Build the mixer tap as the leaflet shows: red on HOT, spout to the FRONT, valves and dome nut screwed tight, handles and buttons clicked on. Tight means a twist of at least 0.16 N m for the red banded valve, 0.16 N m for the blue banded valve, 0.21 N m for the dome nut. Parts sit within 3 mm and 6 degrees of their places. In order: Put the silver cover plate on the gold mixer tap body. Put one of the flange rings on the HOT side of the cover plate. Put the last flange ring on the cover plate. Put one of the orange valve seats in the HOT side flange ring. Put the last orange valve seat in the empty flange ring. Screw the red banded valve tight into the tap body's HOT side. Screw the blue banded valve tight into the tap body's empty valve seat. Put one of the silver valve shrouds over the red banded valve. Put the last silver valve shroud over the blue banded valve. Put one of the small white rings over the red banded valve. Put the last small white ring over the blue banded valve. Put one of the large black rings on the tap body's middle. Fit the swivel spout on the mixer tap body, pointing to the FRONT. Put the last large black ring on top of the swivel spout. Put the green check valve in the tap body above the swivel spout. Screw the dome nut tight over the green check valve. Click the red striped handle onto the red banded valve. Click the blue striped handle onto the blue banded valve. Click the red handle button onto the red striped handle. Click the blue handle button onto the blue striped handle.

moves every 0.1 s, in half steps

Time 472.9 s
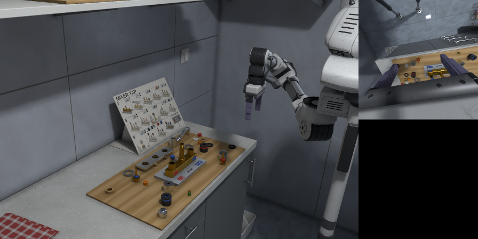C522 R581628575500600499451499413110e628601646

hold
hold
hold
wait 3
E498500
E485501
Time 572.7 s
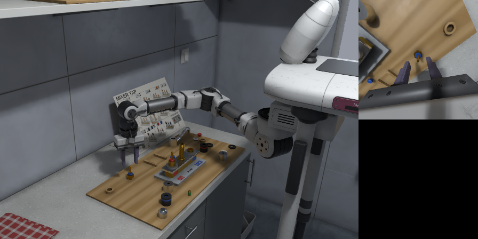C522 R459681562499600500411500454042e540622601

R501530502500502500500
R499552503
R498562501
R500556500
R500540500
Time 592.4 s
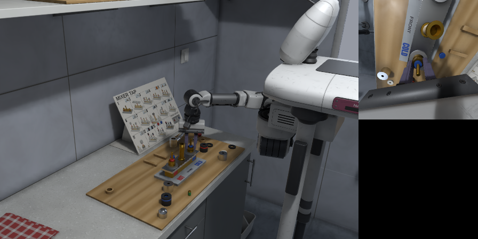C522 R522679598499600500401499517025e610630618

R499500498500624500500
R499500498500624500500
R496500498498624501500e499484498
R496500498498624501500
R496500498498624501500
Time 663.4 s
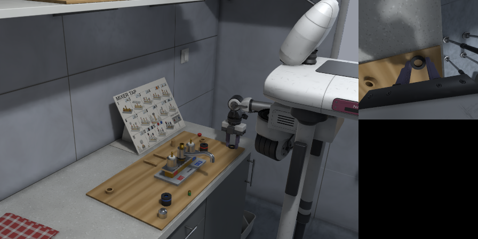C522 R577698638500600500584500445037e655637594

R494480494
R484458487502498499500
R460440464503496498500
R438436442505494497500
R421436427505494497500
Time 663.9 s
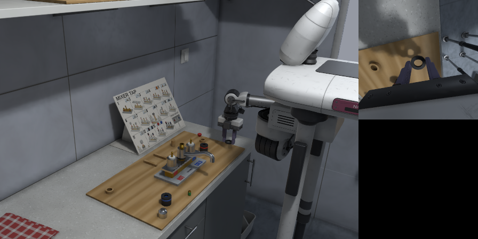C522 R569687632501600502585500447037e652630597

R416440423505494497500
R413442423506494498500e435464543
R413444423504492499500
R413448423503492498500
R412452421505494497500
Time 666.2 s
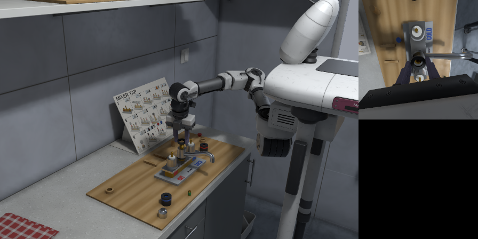C522 R512664581506599515592500460037e588604614

R501510502
R501512502
R501508502
R501506504
R501506504
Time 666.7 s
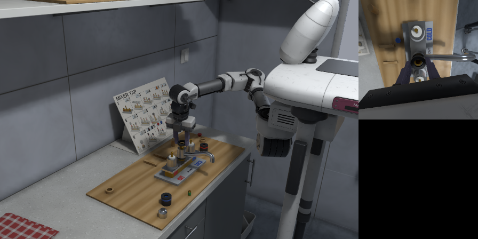C522 R512666581506599515592500460037e588605614

R501506504
hold
R500504500
R500506500
R499504498
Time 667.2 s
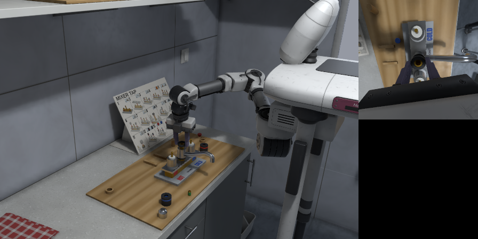C522 R512667582506599515592500460037e588605614

hold
hold
R500500500
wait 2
R499504498
R499508496
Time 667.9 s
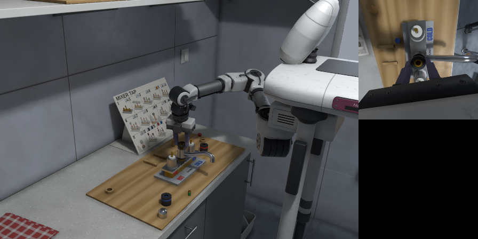C522 R512668581507599515592500460037e588605614

R499512496
R498514497
R500512500493498504500
R501506504487498506500
R502504503483500507500
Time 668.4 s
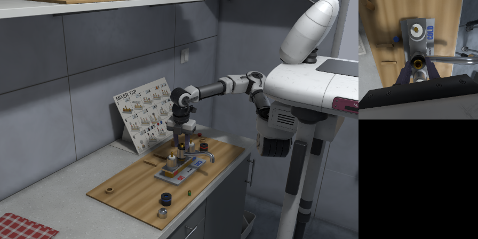C522 R512670582504599510592500461037e590608615

R501504502481500508500
R500504500486500507500
R499502498489500505500
hold
hold
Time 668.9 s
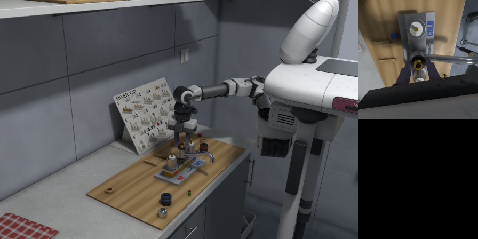C522 R512671581499600500592501461037e595614617

hold
R500500500500500500511
hold
hold
hold
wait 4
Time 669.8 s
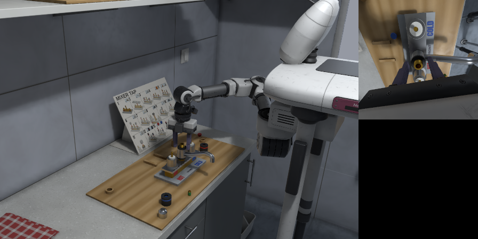C522 R512671581499600500592501461048e595614617

R502476496
R503454483500496500478
R510458446500482500500
R515484406500468500500e465492497
R520518384499462498500e448506501
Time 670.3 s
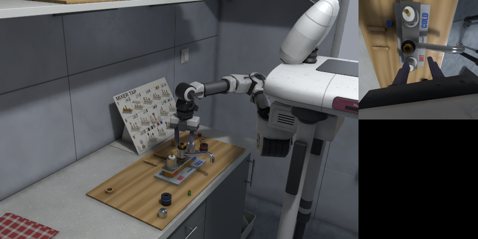C522 R514664568499600501597501475048e592610616

R520546381499462498500e436512501
R519566387499464498500e425518499
R518574393498466501500e416524493
R516576404498468501500e414526489
R514572416498472501500e419524486
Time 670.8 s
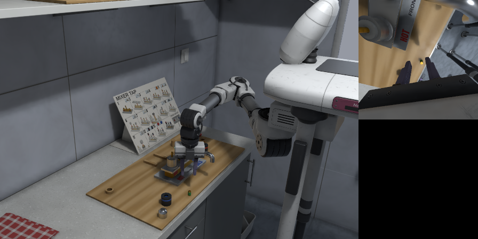C522 R518681541500600500600500505029e572614614

R510558443499482498500e437524488
R505540468497490499500
R501522487
R501510494
hold
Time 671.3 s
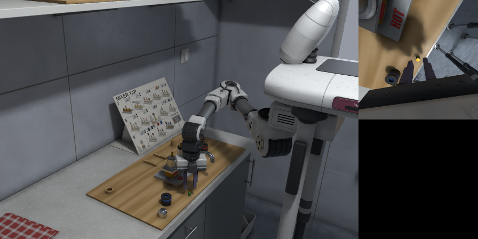C522 R519689534500600499599500512026e563618613

hold
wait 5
R499510498
R498522497
R499528498
R500524500
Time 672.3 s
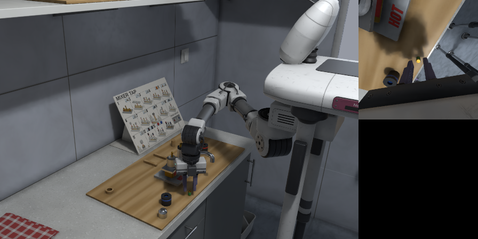C522 R519692534500600499599500512026e562620613

R500514500501500502500
hold
hold
R500500500500500500474
hold
R500502500
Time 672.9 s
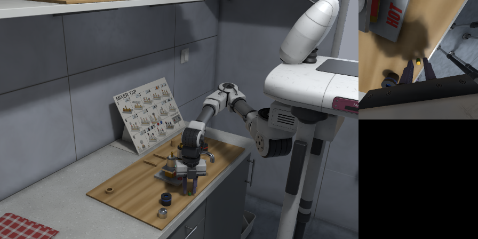C522 R519694534499600499599501512026e561621613

hold
hold
hold
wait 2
R499476506
R498450518
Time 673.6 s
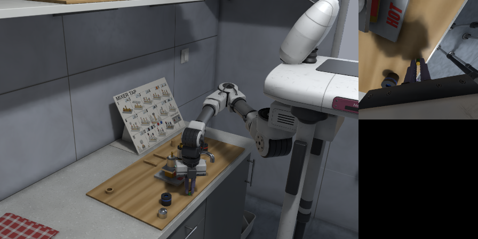C522 R519694534500600499599501512011e562620613

R491426549501500504500
R487418578498500508500
R484414596498500511500
R484418604499500510500e611496516
R483422609500500512500e599506509
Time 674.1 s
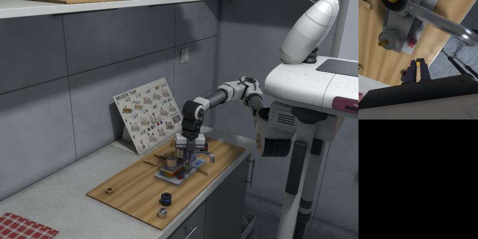C522 R516673553492600498599508512011e585614617

R482428610499500513500
R483438609499500513500
R485454601499500510500
R488480573500502507500
R493504543501502504500
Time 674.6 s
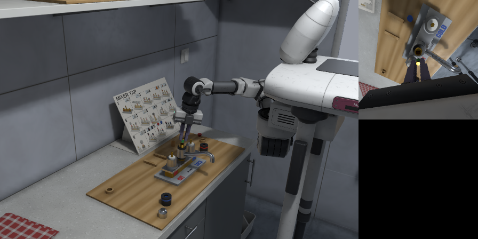C522 R512659579483599497598517511011e603618617

R496512519
R498508508
hold
hold
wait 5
R500504500501500502500
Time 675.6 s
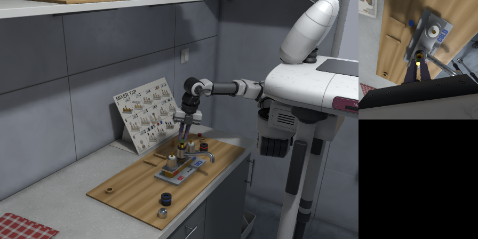C522 R512661581482598498598518511011e604619617

R500508500
R501510502
R503508501
R503506501
R504504499
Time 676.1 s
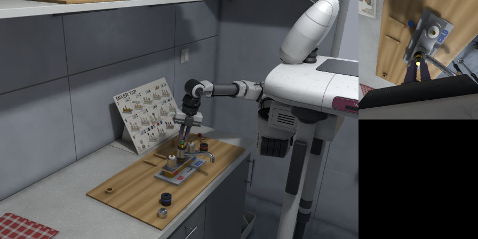C522 R512663581481598498598519511011e605620617

R503504501501500497500
R503504501501500490500
R497504499502500477500
R494504499504500469500
R494504499503500476500
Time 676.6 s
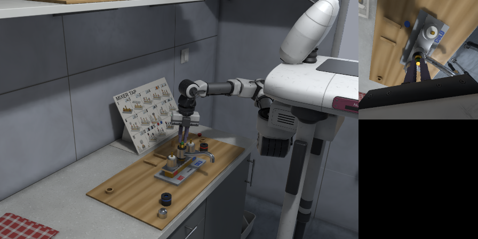C522 R512664581494600499599506511011e597616617

R497500499502500489500
hold
R500500500
hold
hold
R500508500500500500511
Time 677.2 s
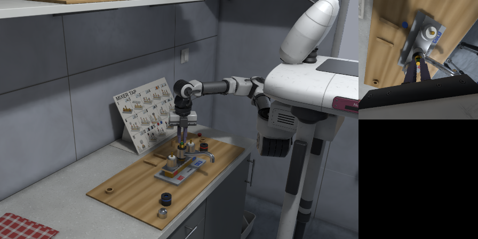C522 R512664581499600500599501511011e594614617

R500514500
hold
R500504500
hold
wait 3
R497484485500490500500
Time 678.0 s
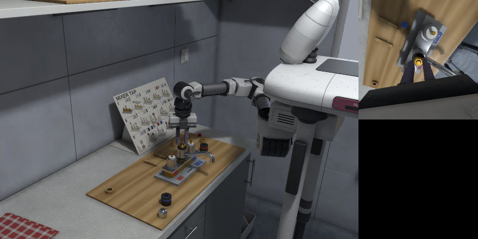C522 R512666581499600500599501511022e594615617

R493472464500476500524
R483480427500446500500e444502499
R478502397500418500500e417514497
R475518378500404500500e395524493
R475526375500404500500
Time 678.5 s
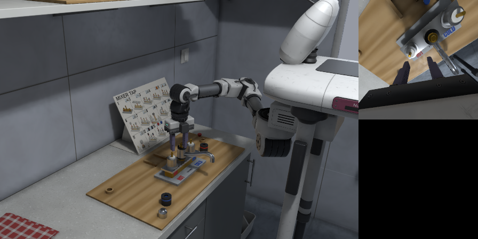C522 R507664562499600500580501559046e578616616

R475532375499406498500
R475534378499408498500
R475538378500408500500
R475540378498408501500
R475544378497408499500
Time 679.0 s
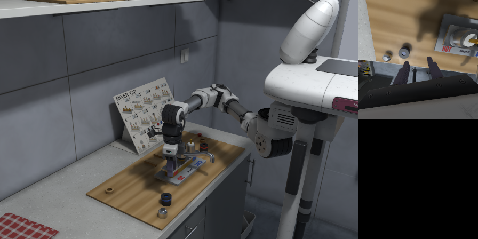C522 R501673530500600500510500599046e548621606

R475544382497410499500e392538430
R478546390498414501500
R480546403498422501500
R487540432500446500500
R491528461498474501500
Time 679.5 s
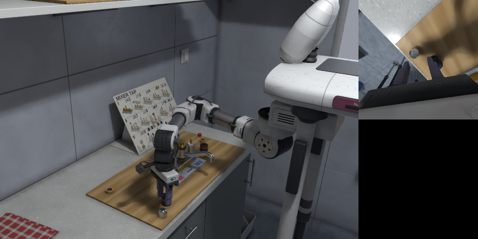C522 R495684504501600500444500583046e525629589

R495516482498492501500
hold
R499502498500498500500
hold
hold
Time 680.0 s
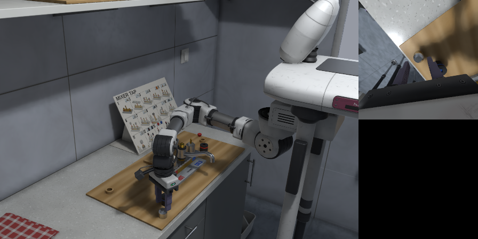C522 R495687502500600500440500580046e523630587

hold
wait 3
R498510501
R498522501
R498534501
R500538500
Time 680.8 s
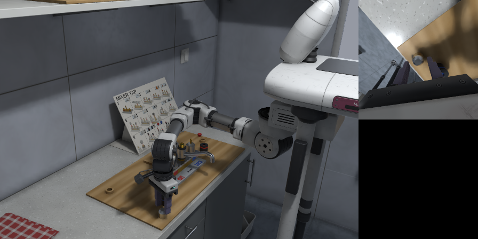C522 R494691502500600500440500580046e523632587

R500538500
R500532500
R500518500
hold
R500500500
R500500500500500500460
R500500500500500500460
R500502500500500500460
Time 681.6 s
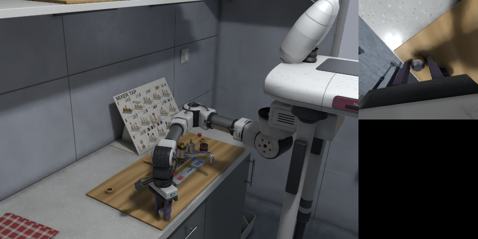C522 R494697502500600500440500580046e523635587

hold
hold
R500500500500500500467
hold
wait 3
R501476502
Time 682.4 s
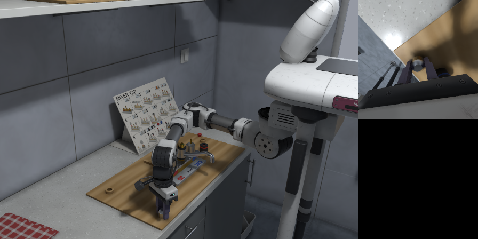C522 R494697502500600500440500580031e523635587

R501452509500496500500
R508426533499474498500
R513416561499446496500e543472544
R517420587499420496500e562482558
R521432601498406494500e572494563
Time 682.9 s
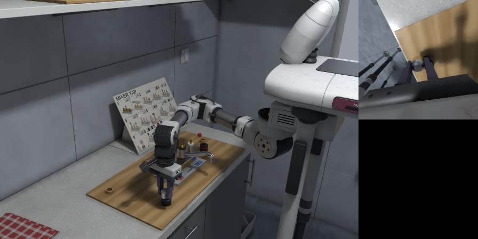C522 R497680513502600499417502556031e531629595

R522444610497398492500e587474567
R523450614495396492500e590478560
R524458616495394492500
R524464616493394493500
R523470614493396493500
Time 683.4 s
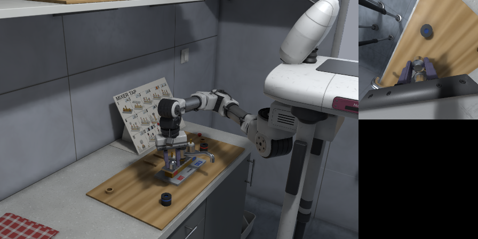C522 R503668542507600499405507469031e554628610

R521472613492398491500e570520530
R522476610490400492500e575502527
R521480608488400493500e572498522
R520486604488402493500e577474519
R519492595488406493500e573442509
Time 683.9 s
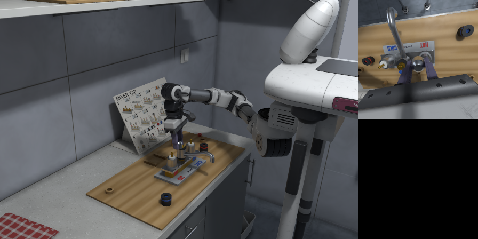C522 R509662569513599499464504407031e573629617

R515500574491428494500e563436504
R510506548493456497500e538460499
R503508527497480499500e523476499
R502504513500492500500e513482498
Re506486498
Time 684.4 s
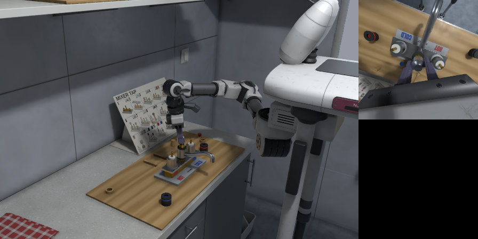C522 R511663581516599500501500400031e583619617

hold
hold
hold
R500500500
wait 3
R502506499499500498500e502492499
R502512499e506486498
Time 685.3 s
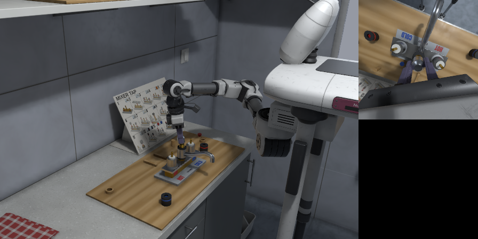C522 R511663581517599500501500400031e583618617

R502512499e507478496
R502508499e508482497
R503506501e506490498
R506506501498500501500e507500500
R504506499498500504500
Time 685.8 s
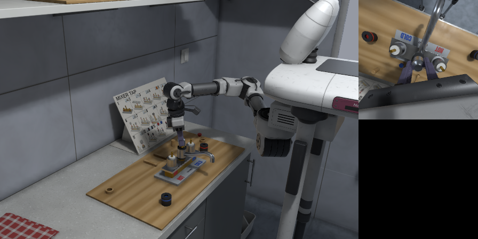C522 R512666581517599500501500400031e585615617

R503504501499500510500
R502506499500500519500
R500504500499500527500
R500502500499500520500
R500500500499500510500
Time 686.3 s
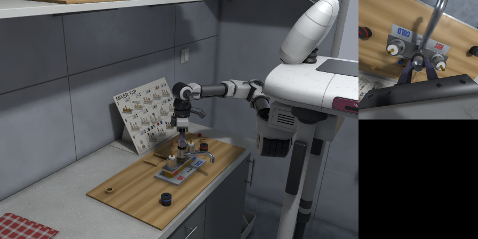C522 R512667581501600499501499400031e593618618

hold
hold
hold
R500504500
R500508500
R500508500
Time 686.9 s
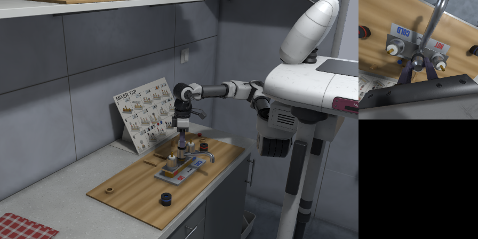C522 R512667581500600500501500400031e594619618

R499506498500508500500
R499506498500546500500
R499506498500588500500
R500506500500612500500
R500506500499618498500
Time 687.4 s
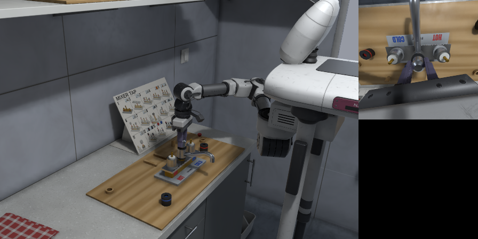C522 R512667581499600500453499412031e595615617

R499506498499620498500
R499506498502620499500e506454487
R499506498502618499500
R500506500499618498500e502490496
R500506500499618498500
